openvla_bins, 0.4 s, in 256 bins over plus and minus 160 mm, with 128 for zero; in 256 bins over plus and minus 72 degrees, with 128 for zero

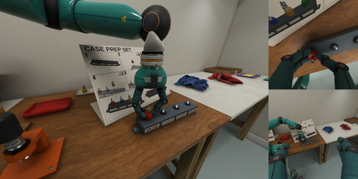R 298 -129 -190, -19 -3 98, 98 -4 19, 126, tips 0 -75 146, 12 74 147, -12 74 147. L 46 72 294, 1 92 38, 100 -4 7, 15, tips 0 17 145, 12 -13 146, -12 -17 146. Head 41 22. Camera 239, 0 -92 -38

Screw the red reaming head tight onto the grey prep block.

128 128 128 128 128 128 255 128 128 128 128 128 128 128 128 128 128 128 127 129 202 159 0 128 122 124 128 133 125 128 133 125 128 128
